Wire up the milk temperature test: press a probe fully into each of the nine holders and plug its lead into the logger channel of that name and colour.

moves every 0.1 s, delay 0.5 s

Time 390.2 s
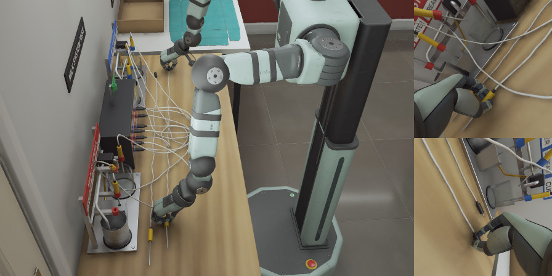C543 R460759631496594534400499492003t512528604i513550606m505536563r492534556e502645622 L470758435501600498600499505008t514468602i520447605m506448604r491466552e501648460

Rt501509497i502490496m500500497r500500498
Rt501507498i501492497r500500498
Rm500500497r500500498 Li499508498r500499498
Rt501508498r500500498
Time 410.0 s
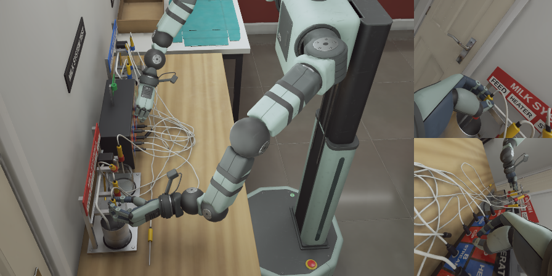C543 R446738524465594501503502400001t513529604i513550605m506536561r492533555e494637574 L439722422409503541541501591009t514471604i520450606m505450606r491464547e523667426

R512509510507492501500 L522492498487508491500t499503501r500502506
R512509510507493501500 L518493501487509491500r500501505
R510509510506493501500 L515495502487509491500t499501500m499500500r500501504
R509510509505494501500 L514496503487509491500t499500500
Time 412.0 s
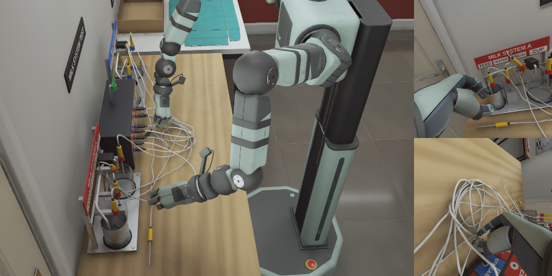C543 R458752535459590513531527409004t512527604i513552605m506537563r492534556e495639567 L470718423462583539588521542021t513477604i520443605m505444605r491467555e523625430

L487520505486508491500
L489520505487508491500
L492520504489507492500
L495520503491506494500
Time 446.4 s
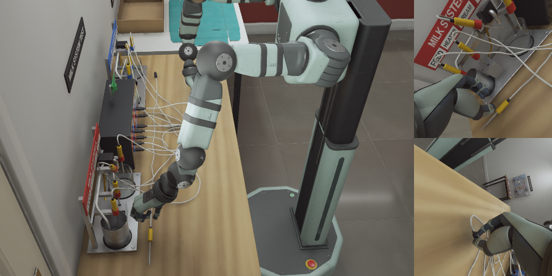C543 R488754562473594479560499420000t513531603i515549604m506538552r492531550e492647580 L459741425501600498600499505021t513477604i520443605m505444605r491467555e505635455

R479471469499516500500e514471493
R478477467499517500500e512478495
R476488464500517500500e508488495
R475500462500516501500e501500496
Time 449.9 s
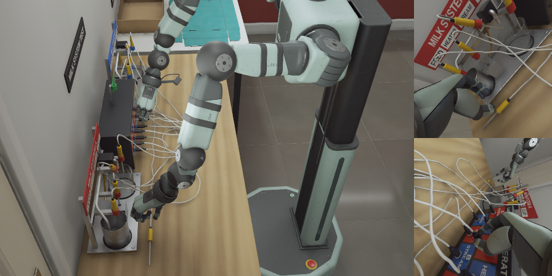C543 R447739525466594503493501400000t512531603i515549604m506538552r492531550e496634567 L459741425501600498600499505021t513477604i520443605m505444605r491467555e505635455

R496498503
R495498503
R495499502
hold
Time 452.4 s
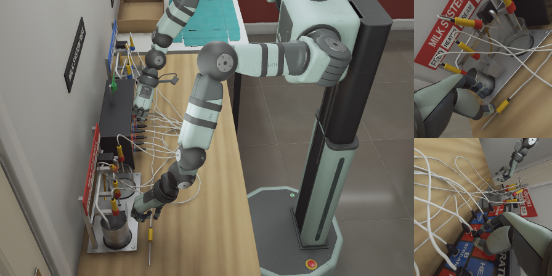C543 R445738525467594503494501400000t514531603i516550605m506538552r492532548e496636567 L459741425501600498600499505021t513477604i520443605m505444605r491467555e504635455

R495499502500501501500
hold
Rr501499502
R496499502t498498501i498502501m500498510r500503506
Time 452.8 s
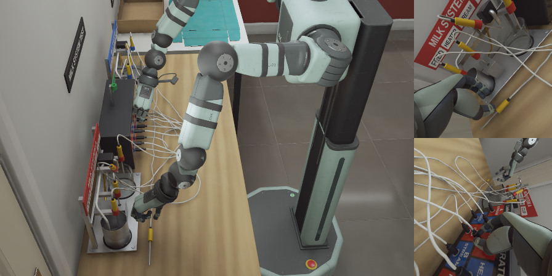C543 R445738525467594503494501400000t514532603i515551604m506538552r492532548e496636567 L459741425501600498600499505021t513477604i520443605m505444605r491467555e504635455

R499499502t499505499i500495499m500498508r500503504
R501499502t500512496i501488496m500499504r500503502
R502499500t501514495i502485495m500500498r500501499
R504499499500499500500t501511496i501488496r500500498
R508500499500495500500t501507498i501492498m500500497r500500498
R513501500499491500500t501504499i501497499r500500498
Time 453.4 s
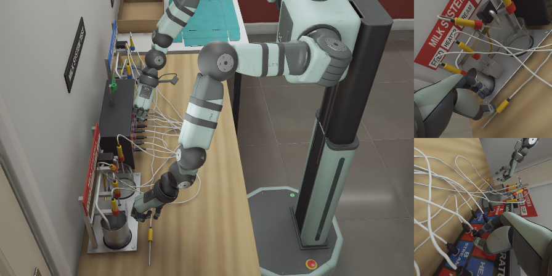C543 R445738525466594503494501400000t514531603i514552605m506536557r492531552e496636567 L459741425501600498600499505021t513477604i520443605m505444605r491467555e504635455

R513502500499491499500t501501500i501500500r500501498
R511502501500493499500t503501500i500501500m500501499r500501499
Ri499501500m500501501r500502500
R504501500t503501500i499502500r500501501
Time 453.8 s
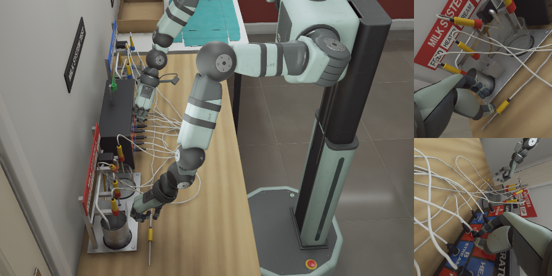C543 R445738525465594503495501400000t513533603i513550604m506536557r492533551e496635567 L459741425501600498600499505021t513477604i520443605m505444605r491467555e504635455

Rt499494501i499502501m499500507r500500506
Rt499493501r500499505
Rt499497501i500501501r500499505
Ri500497500m500500502r500500502
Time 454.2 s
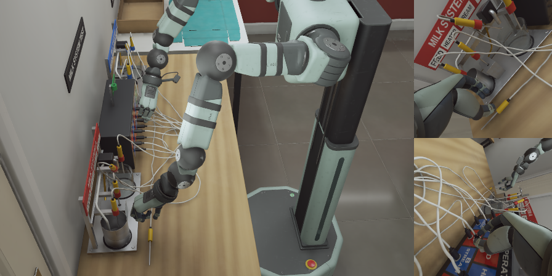C543 R449739525466594498506500400000t512531604i514550604m506537555r492534549e496635568 L459741425501600498600499505021t513477604i520443605m505444605r491467555e504635455

Ri501495500
Ri501494500
Ri501495500
Ri500495500
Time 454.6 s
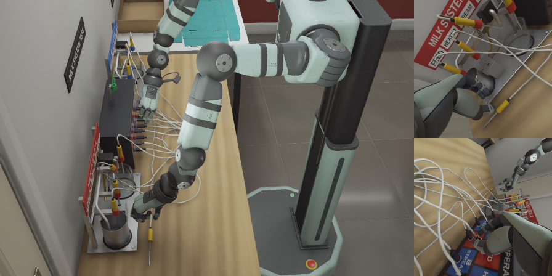C543 R449739524466594498506500400005t513527605i513553605m505537561r492534554e496636567 L459741425501600498600499505021t513477604i520443605m505444605r491467555e505635455

Ri500495500
Rt500507498i500495498
Rt501513496i502491496m500500498r500500498
R501499501t501512496i501493496m500500497
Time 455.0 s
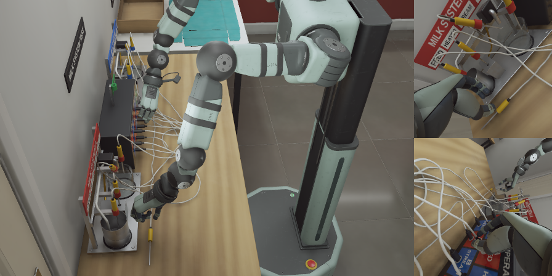C543 R449739524466594498506500400002t513527605i514548606m505537562r492534556e496636567 L459741425501600498600499505021t513477604i520443605m505444605r491467555e505635455

Rt501513497i502492497r500500497
Rt501514496i502491496m500500497
Rt501512497i502490497m500500497r500500498
Rr500500498
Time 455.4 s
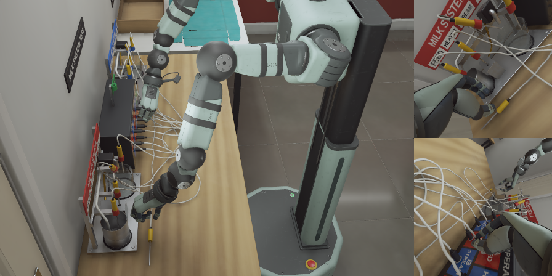C543 R450739524466594498506500400000t513528605i514544606m505537562r492534556e496635568 L459741425501600498600499505021t513477604i520443605m505444605r491467555e505635455

Rm500500497r500500498
Rr500498498
Rr500498498
Ri500491496
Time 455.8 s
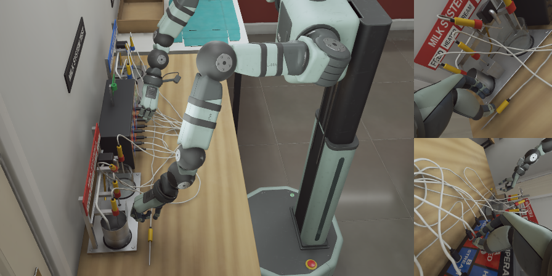C543 R449739524466594498506500400000t513531605i515545606m505537559r492534553e496635568 L459741425501600498600499505021t513477604i520443605m505444605r491467555e505635455

hold
hold
Rt501513496
hold
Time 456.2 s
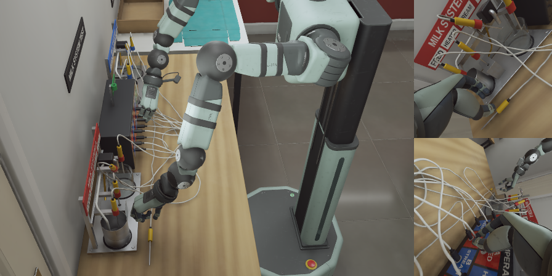C543 R449739524466594498506500400000t513531605i515544606m505537556r492533550e496635567 L459741425501600498600499505021t513477604i520443605m505444605r491467555e505635455

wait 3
R498499501
R495499501
R492499502
R488498502
R486498503i502490497
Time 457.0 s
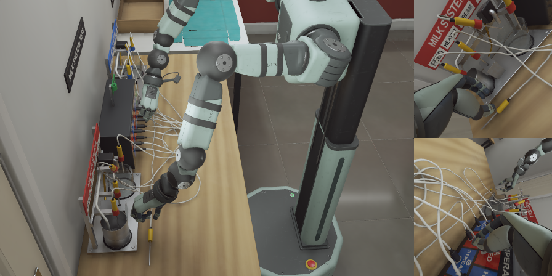C543 R450739524466594498506500400000t513530605i514543605m505537555r492532549e496635567 L459741425501600498600499505021t513477604i520443605m505444605r491467555e505635455

R484498503i501493498
R484499504i501493497
R484498504
R484498504
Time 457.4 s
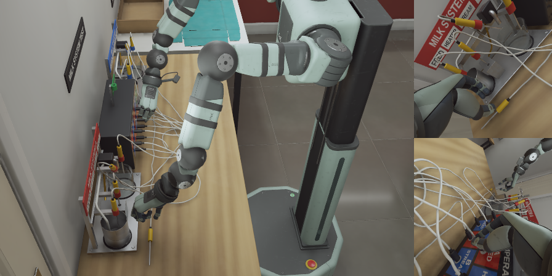C543 R449739524467594498506500400000t515529605i514542605m505537555r492532549e495636568 L460741425501600498600499505021t513477604i520443605m505444605r491467555e505635455

R484499504
R484499504500501503500
hold
hold
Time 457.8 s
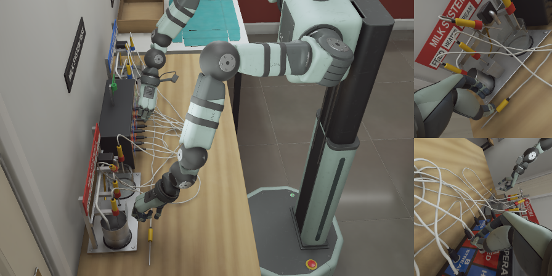C543 R448739524468595498507500400000t516529606i515542605m505537555r492532549e495638568 L460741425501600498600499505021t513477604i520443605m505444605r491467555e505635455

R483499504
R481498504
hold
R485500504
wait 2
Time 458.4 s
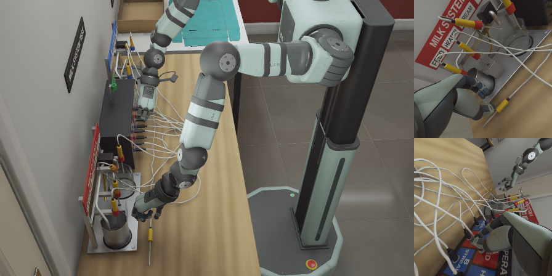C543 R448738524469595497507500400000t517529606i515542605m505537555r492532549e495639569 L460741425501600498600499505021t513477604i520443605m505444605r491467555e504636455

R494500505t495506498i499504500m500500505r500502506
R502500506t494503498i498509499
R504500505t494499498i498514498m500500505
R506497503500501501500t495494498i497518496m500500504
R509487502500505501500t496491499i497519497m500500502r500500501
R514478502500509501500t499493500i499507501
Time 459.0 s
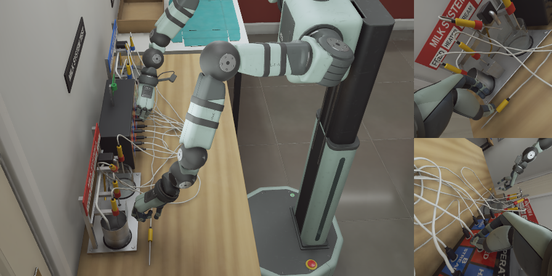C543 R447738523468595497507500400000t517528606i515542605m505537555r492532549e495639569 L460741425501600498600499505021t513477604i520443605m505444605r491467555e504636455

R518472506500514500500t502497501i500497503
R520472513499518500500i501492503
R519477525499519500500i501494501
R518483537500519500500
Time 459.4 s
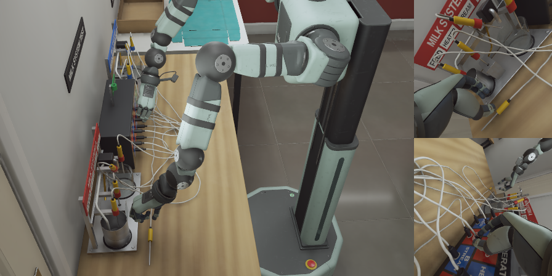C543 R448738525466594498506500400004t511529604i513554603m505537561r492534555e495635568 L458741425502600498600499505021t513477604i520443605m505444605r491467555e504635455

R518488546500519500500
R518490550500519500500
R518491550500519500500
R517492550500519500500
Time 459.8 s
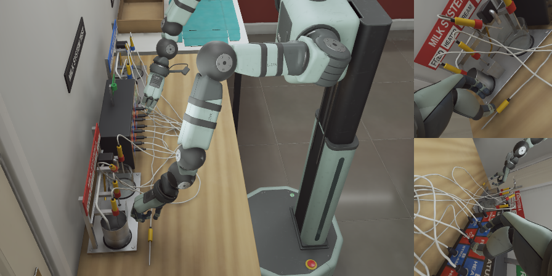C543 R454727528466594505486500401013t511522604i512560605m505536562r492534556e501620566 L459741425501600498600499505021t513477604i520443605m505444605r491467555e504635455

R514494549499519500500
R508498550500520500500
R497504550500520500500
R486510548500519500500
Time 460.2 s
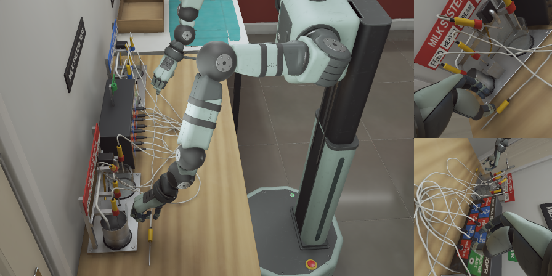C543 R462721546469594514459500409011t512522604i513557605m505536562r492534556e506609573 L459741425501600498600499505021t513477604i520443605m505444605r491467555e504635455

R479515547500519500500
R477516546500518500500
R477516546500518500500
R477516546500519501500
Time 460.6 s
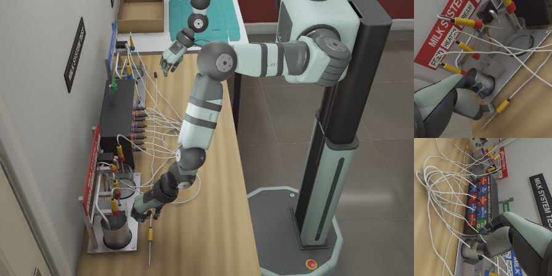C543 R468719567474594522434499425011t512522604i513557605m505536562r492534556e508605582 L459741425501600498600499505021t513477604i520443605m505444605r491467555e505635455

R478518546500518501500
R481521545500516500500
R487522540500513500500
R493521532500510501500
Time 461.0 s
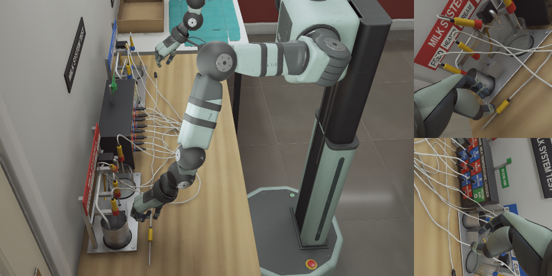C543 R460725588481594528416500446011t512522604i513557605m505536562r492534556e504610589 L459741425501600498600499505021t513477604i520443605m505444605r491467555e504635455

R497517523500506501500
R499511514500503500500
R500505506
R501501502501501500500
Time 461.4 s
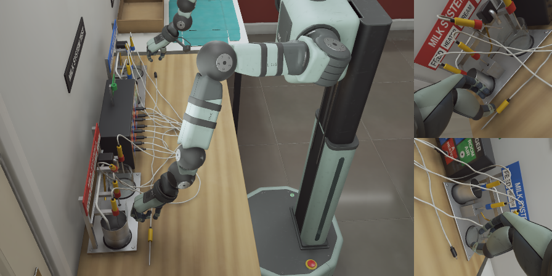C543 R450733608489594532405499470011t512522604i513557605m505536562r492534556e499620595 L459741425501600498600499505021t513477604i520443605m505444605r491467555e505635455

hold
hold
hold
hold
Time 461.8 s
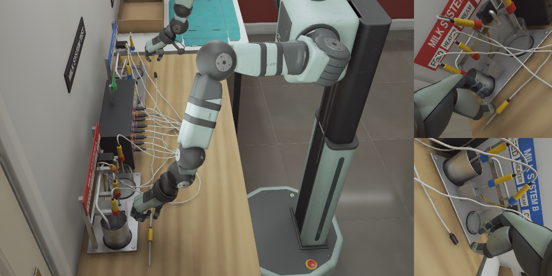C543 R448741618493594533402499480011t512522604i513557605m505536562r492534556e497628600 L459741425501600498600499505021t513477604i520443605m505444605r491467555e505635455

hold
hold
R501500499
hold
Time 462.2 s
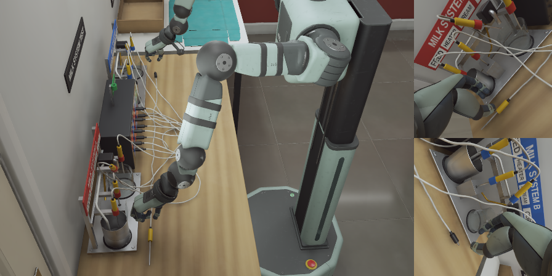C543 R448741619493594534402500481011t512522604i513557605m505536562r492534556e497629600 L459741425501600498600499505021t513477604i520443605m505444605r491467555e505635455

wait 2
R501500500 L501500500
R501502500 L501503500
R501505500 L501505500
R501505500 L501505500
R501505501 L500505500
R502505501 L500505500
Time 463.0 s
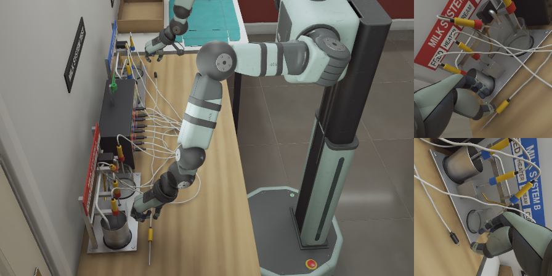C543 R448742618493594534402500481011t512522604i513557605m505536562r492534556e497629600 L459741425501600498600499505021t513477604i520443605m505444605r491467555e505635455

R502505500 L501505500
R501505500 L501505500
R501505500 L501505500
R501505500 L501504500
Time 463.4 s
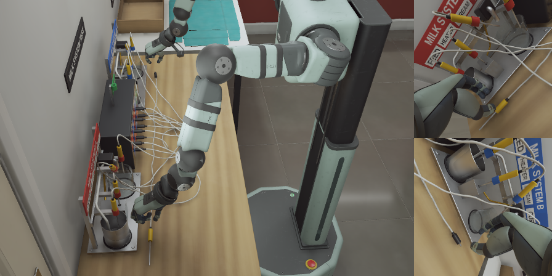C543 R448744618493594534402500481011t512522604i513557605m505536562r492534556e496631600 L459743425501600498600499505021t513477604i520443605m505444605r491467555e504637454

R501505500 L501504499
R501505500 L501505499500499500500
R501505500 L501505500
R501505501 L500505500
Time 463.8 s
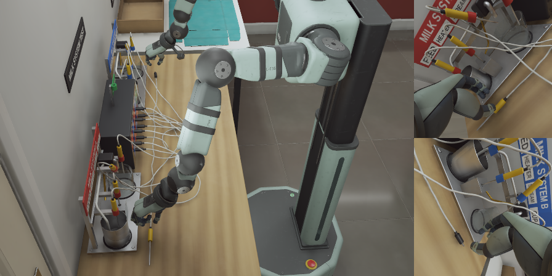C543 R448746619493594534402499481011t512522604i513557605m505536562r492534556e496633600 L459746425501600498600499505021t513477604i520443605m505444605r491467555e504639454

R502505501 L500505500
R502505500 L501505500
R501505500 L501504500
R501505500 L501504500
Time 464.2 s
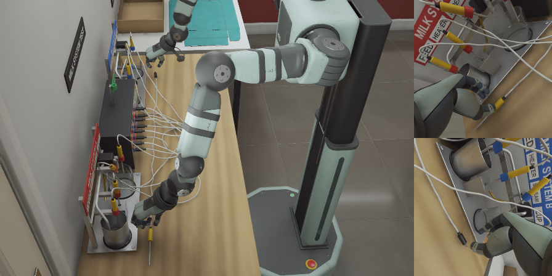C543 R448749618493594534402500481011t512522604i513557605m505536562r492534556e495635600 L459748424501600498600499506021t513477604i520443605m505444605r491467555e504641453

R501505500 L501505500
R501505501 L501505500
R501505501 L501505500
R501505500 L501505500
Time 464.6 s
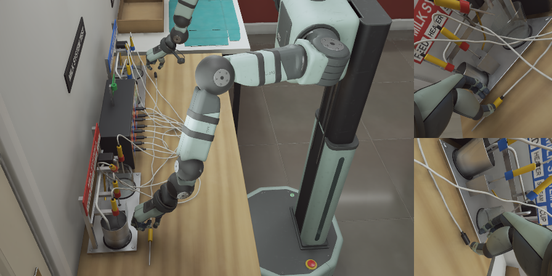C543 R448751618493594534402500481011t512522604i513557605m505536562r492534556e495638600 L459751424501600498600499506021t513477604i520443605m505444605r491467555e504644453

R501505500 L501505500
R501505500 L501504500
R501505500 L501504500
R501505500 L501505500
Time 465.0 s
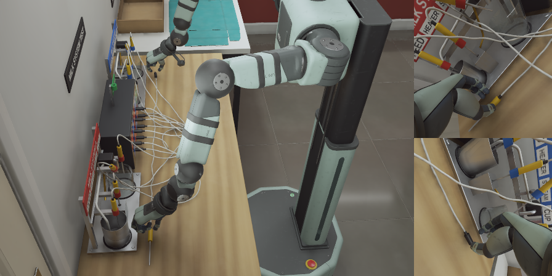C543 R448754619493594534402500481011t512522604i513557605m505536562r492534556e495640600 L458753424501600498600499506021t513477604i520443605m505444605r491467555e504646453

R501505500 L500505500
R501505500 L501505500
R502505500 L501505501
R501504500 L501504501
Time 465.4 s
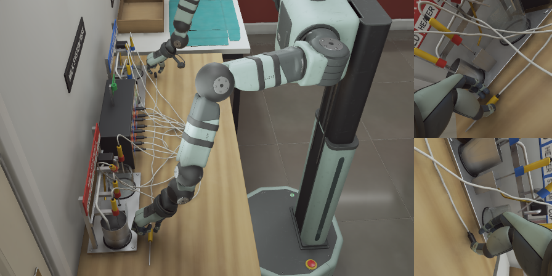C543 R448756619493594534402500481011t512522604i513557605m505536562r492534556e494643600 L458755424501600498600499506021t513477604i520443605m505444605r491467555e504648452

R501502501
hold
hold
R500501500
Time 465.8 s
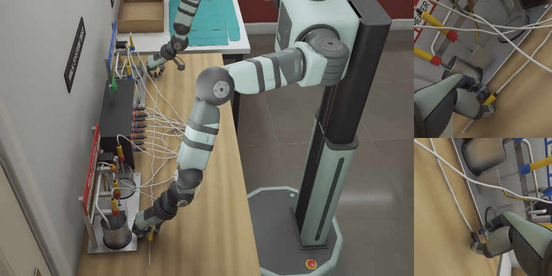C543 R448759619493594534402500481011t512522604i513557605m505536562r492534556e494645600 L458758424501600498600499506021t513477604i520443605m505444605r491467555e504650452

Rt501500500 Li499500501
R500501501 L501501500
Lm501499501
hold
Li500499500
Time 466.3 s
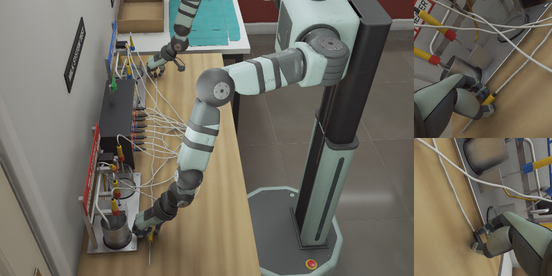C543 R448760619493594534402499481011t512523604i513557605m505536562r492534556e494646600 L458758424501600498600499506021t513477604i520444605m505444605r491467555e504651452

Rt501501500i500498500 Lt500499500i500503500m500501500
Rt500505500i500495500 Lt500495500i500506500m500505500
Lm499505500
Ri500495500 Li500507500m500506500
R501500500t501505500i501494500 Lt500496500i500508499m500506500
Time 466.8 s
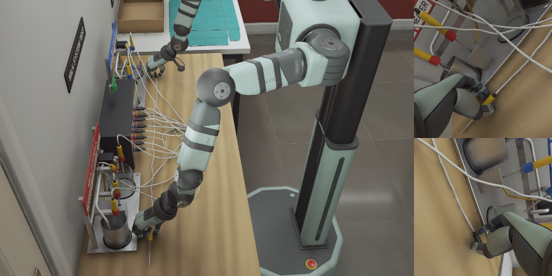C543 R448760619493594534402500481012t512522604i513557605m505536562r492534556e494647600 L458758424501600498600499506020t513477604i519445606m506444605r491467555e504651452

Rt501505500i501494500 Lt500498500i500508499m500506500
Rt501505500i501493500 Lt500499500i500504499m500501500
Rt501500500 Lt501491497i499505498m499503498
Rt501507498i501491497r500500499 L504502500t502483494i498507497m499506496r500500498
Rt502514495i503484493m500500497r500500497 Lt502479492i498510496m499508495
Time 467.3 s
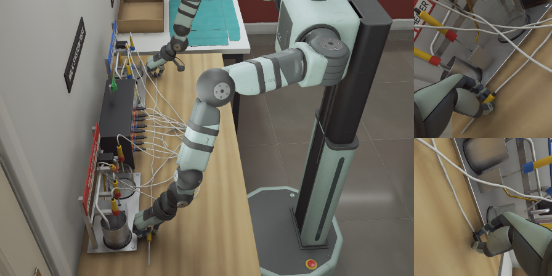C543 R448760619493594534402500481007t512525605i513552606m505536562r492534556e494647600 L457758424500600498600500506012t513473604i520448606m505449606r491467555e504651452

Rt502521492i504481491 Lt502481493r500500497
Rt502520492 Li498512496m500509496
Rt502521492i503481492m500500497r500500498 Lt502481493r500500498
Rr500500498 Lr500500498
